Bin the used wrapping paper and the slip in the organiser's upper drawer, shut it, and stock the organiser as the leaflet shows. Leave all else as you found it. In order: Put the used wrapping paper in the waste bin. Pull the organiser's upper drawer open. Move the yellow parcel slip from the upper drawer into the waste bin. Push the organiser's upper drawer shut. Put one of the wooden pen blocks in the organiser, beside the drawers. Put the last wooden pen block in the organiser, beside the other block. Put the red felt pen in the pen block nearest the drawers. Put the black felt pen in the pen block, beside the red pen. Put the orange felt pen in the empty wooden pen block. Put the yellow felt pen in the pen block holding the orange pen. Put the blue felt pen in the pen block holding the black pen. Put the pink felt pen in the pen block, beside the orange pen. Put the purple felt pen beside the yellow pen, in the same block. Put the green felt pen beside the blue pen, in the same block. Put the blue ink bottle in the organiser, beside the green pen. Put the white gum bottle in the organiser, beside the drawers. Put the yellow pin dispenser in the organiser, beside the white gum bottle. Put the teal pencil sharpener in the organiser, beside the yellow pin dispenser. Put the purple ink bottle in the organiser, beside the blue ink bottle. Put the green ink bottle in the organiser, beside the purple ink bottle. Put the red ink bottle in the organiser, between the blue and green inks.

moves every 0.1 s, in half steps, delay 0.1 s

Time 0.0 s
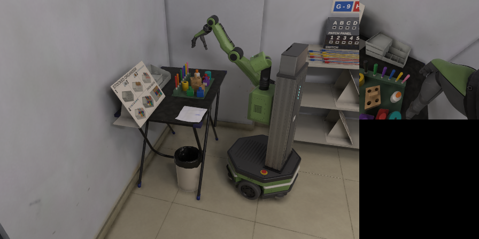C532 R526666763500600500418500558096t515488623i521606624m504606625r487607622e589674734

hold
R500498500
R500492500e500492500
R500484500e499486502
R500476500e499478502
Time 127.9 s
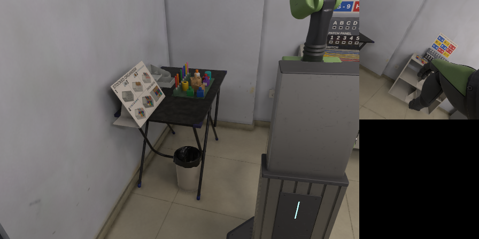C532 R681670582511591539533460586070t515504625i524590625m506590626r490540566e661688492

R499500502 B491501437
B492501442
B492501446
B493501450
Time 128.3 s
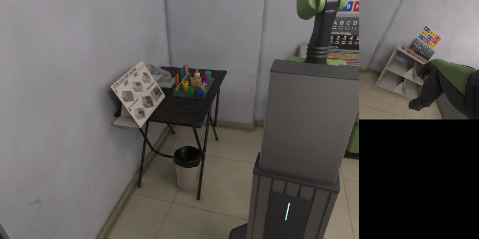C532 R701670562518591536547460578070t515504625i524590625m506590626r490540566e665688477

B494501456
B495501461
R500500503 B495501466
B496501472
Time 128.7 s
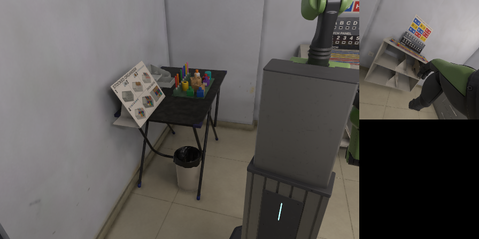C532 R712670546523592533557460572070t515504625i524590625m506590626r490540566e667688466

B497501478
R499500502 B498501483
B499501488
B499501494
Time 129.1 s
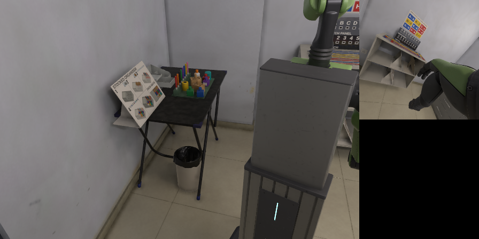C532 R717670538524592532561460568070t515504625i524590625m506590626r490540566e667688460

B501501499
B505501503
B511501507
B516501509
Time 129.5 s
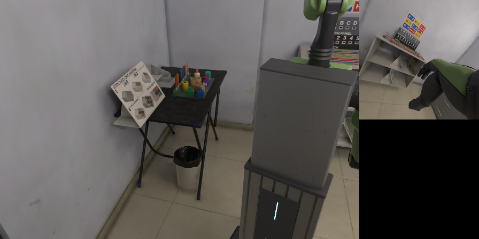C532 R717670539524591532561460568070t515504625i524590625m506590626r490540566e667688460

B521501511
B526501512
B531501515
B535501517
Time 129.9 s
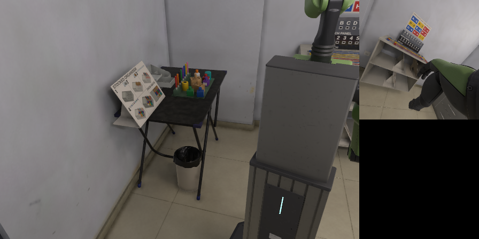C532 R718670553523591533557460571070t515504625i524590625m506590626r490540566e671688470

B539501521
R498500503 B544501524
B548501527
B552501530
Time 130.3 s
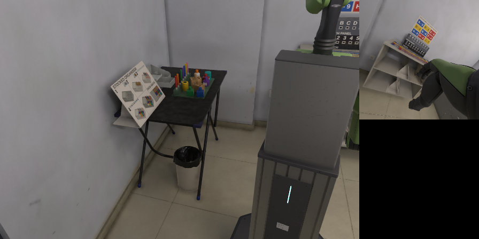C532 R719670577520591535551460576070t515504625i524590625m506590626r490540566e678688489

R500502503 B556501533
B559501536
B562501539
B565502543
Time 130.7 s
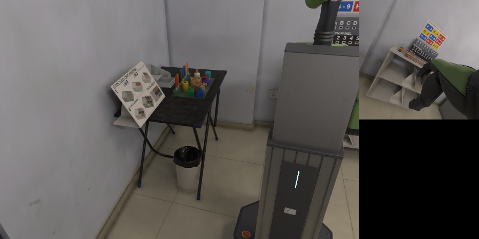C532 R718670609516592537543460581070t515504625i524590625m506590626r490540566e686688517

B568502546
B570502546
B572503548
B574503551
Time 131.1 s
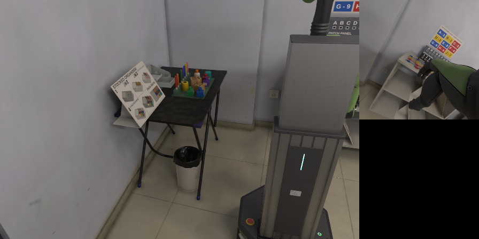C532 R711670648511592539532460586070t515504625i524590625m506590626r490540566e692688552

B575503551
B576503550
R497500500 B577503552
B578504552
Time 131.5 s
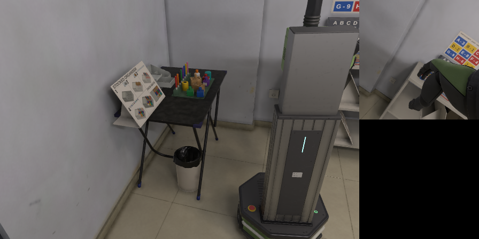C532 R697670690505592540519460590070t515504625i524590625m506590626r490540566e692688592

B578504553
B577504551
B576504550
B575504550
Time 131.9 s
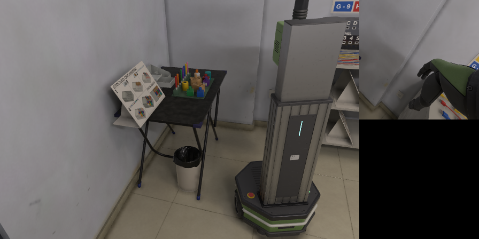C532 R676670731499592540505460591070t515504625i524590625m506590626r490540566e686688633

B574504549
B572503547
B571503546
B568503545
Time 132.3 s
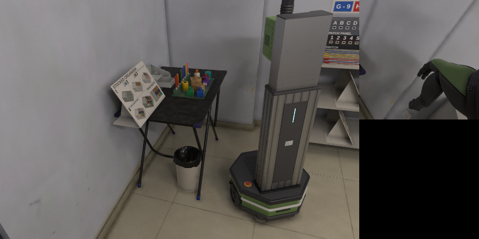C532 R651671765493592540492460591070t515504625i524590625m506590626r490540566e675688671

B565503544
B563503541
B560503538
B556502536
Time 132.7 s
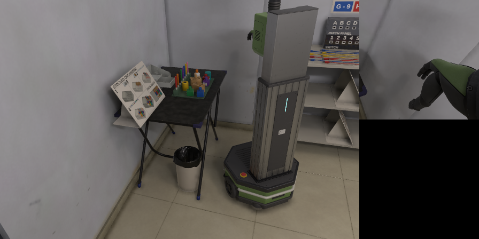C532 R625670793488592538480460589070t515504625i524590625m506590626r490540566e661688703

B552502533
R501498498 B548502531
B544502528
B540501524
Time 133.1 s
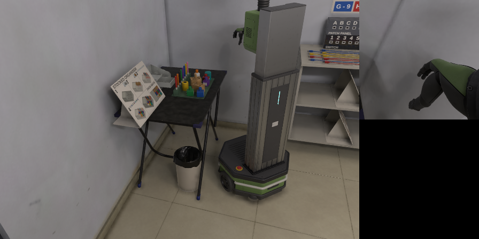C532 R601670812484592537471460587070t515504625i524590625m506590626r490540566e646688727

B535501521
B531501518
B526501515
B521501511
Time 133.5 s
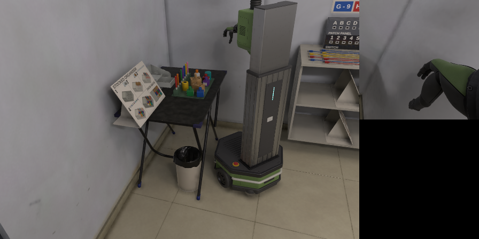C532 R585670824482592536465460585070t515504625i524590625m506590626r490540566e635688743

B516500508
R502498497 B511500506
B505500504
B501500505
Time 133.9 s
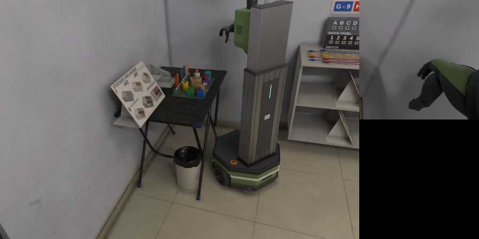C532 R579670829481592535464460584070t515504625i524590625m506590626r490540566e629688750

B500500510
B500500520
B500500530
B500500539
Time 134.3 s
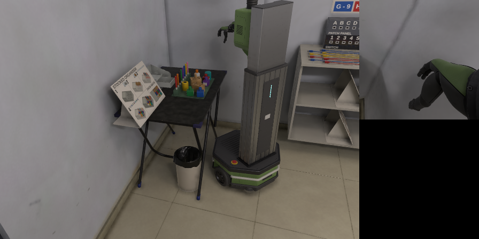C532 R574670827480592535461460583070t515504625i524590625m506590626r490540566e628688750

R497500500 B500500546
B500500554
R498500499 B500500561
R498500499500500500500 B500500567
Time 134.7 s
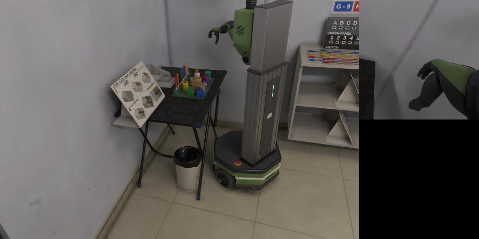C532 R554670821475592532449460576070t515504625i524590625m506590626r490540566e619688752

B499500572
R498500499 B499500577
B500500581
B500500583
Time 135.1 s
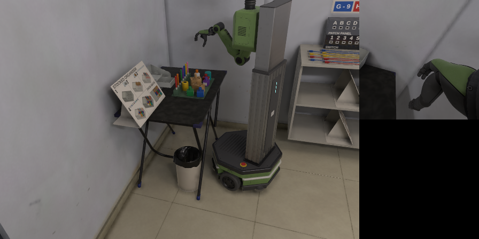C532 R526670806469592525434460564070t515504625i524590625m506590626r490540566e604688753

R498500499 B500500584
B500500585
B500500584
B499501582
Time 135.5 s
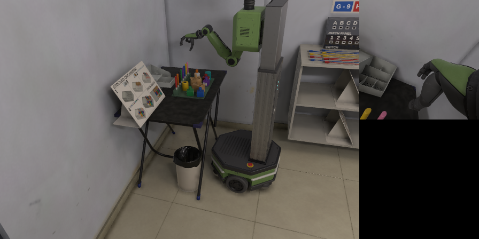C532 R498670782464592517421460546070t515504625i524590625m506590626r490540566e587688750

B499501579
B499501576
B500501570
B500501564
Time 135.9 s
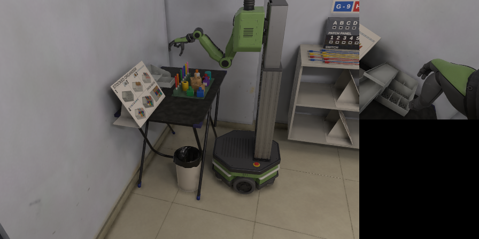C532 R479670755461592508412460526070t515504625i524590625m506590626r490540566e573688743

R500500500 B500501556
B499501549
B499501541
B499501532
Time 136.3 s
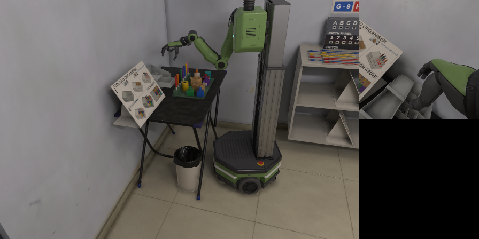C532 R469670734460592502409460512070t515504625i524590625m506590626r490540566e563688736

R500500500 B500501523
R500500503 B500501513
hold
hold
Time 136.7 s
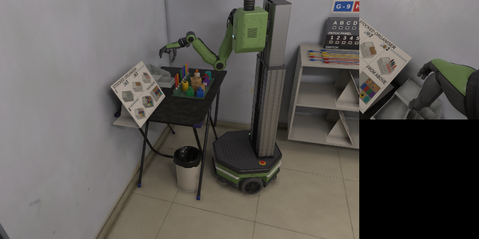C532 R466670725460592500409460507070t515504625i524590625m506590626r490540566e559688733

hold
hold
hold
R497512500499502494500 B500500500
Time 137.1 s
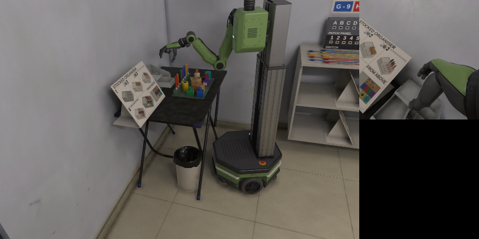C532 R466670726460592500409460507070t515504625i524590625m506590626r490540566e559688733

R497526500495504489500
R494548501494504484500
R494566501494504481500
R497574500496504482500
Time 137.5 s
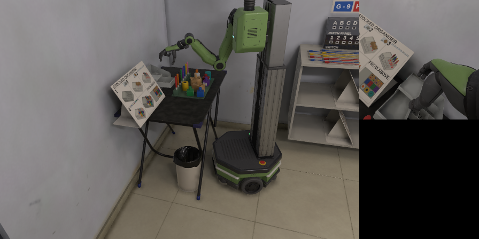C532 R466678726468595498406468510070t515504625i524590625m506590626r490540566e559688733

R502570501496504485500
R502558501495504489500
R502540501497502493500
R502522501
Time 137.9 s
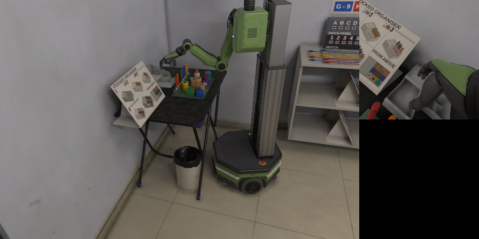C532 R466691726477597495403478514070t515504625i524590625m506590626r490540566e562689733

hold
R500500500
hold
hold
R505518496498500499500
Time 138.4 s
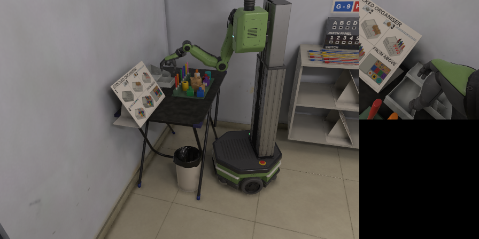C532 R466693726478597496403479514070t515504625i524590625m506590626r490540566e563689733

R511536495
R513548495
R513548495499498502500
R508544496
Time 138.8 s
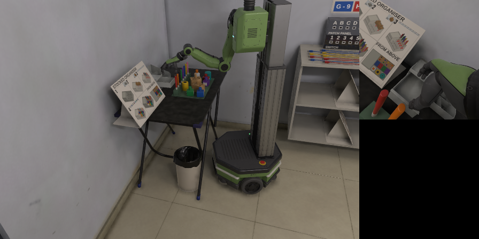C532 R468701725479598495403480514070t515504625i524590625m506590626r490540566e567690732

R502538497
R497526500500500503500
R493512503501500506500
R492500504501498508500
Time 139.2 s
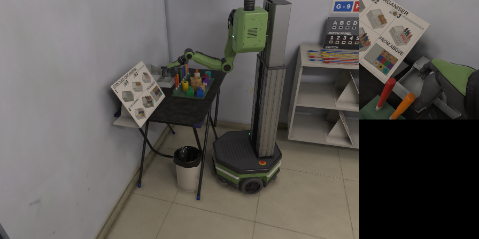C532 R469707725477597494403478513070t515504625i524590625m506590626r490540566e572691732

R490496503502498511500
R490496503500498510500
R490496503500500510500
R492498504500500510500
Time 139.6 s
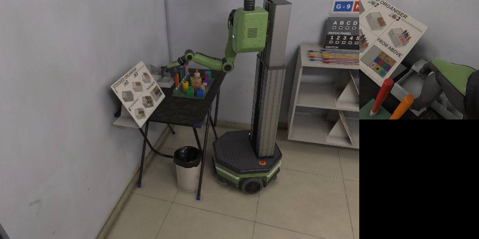C532 R466707725470595495405471512071t515504625i524590625m506590626r490540566e573692732

R492498504500498510500
R490496503502498511500
R488496504502498514500
R485496504501498516500
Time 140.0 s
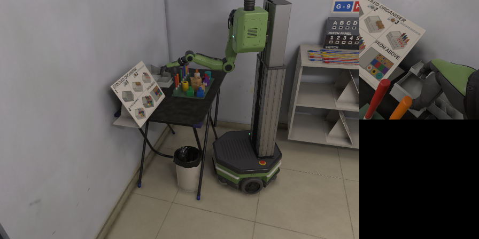C532 R464706726463593495408463511071t515504625i524590625m506590626r490540566e575692733

R484496506502498518500
R481496509502498518500
R476496510501498516500
R467496511501500513500
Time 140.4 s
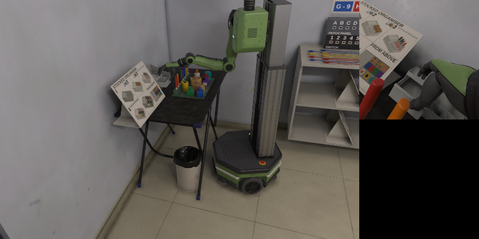C532 R460705728452587496413452509071t515504625i524590625m506590626r490540566e576692735

R461498514500500510500
R460498516501502506500
R460498516
R464498513500502500500
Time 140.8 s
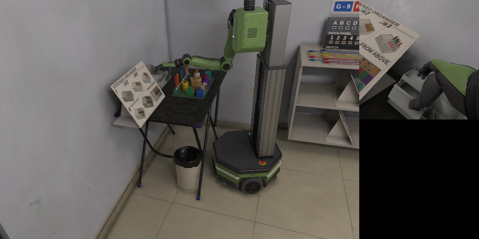C532 R452705730447585497416447509071t515504625i524590625m506590626r490540566e571691736

R469500512500502500500
R479500509
R485498507
R488500506500502500500
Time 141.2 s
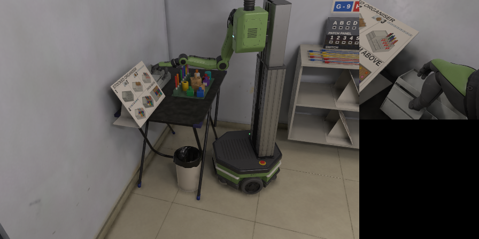C532 R446705733447585498416447510071t515504625i524590625m506590626r490540566e565689737

R487500505
hold
hold
hold
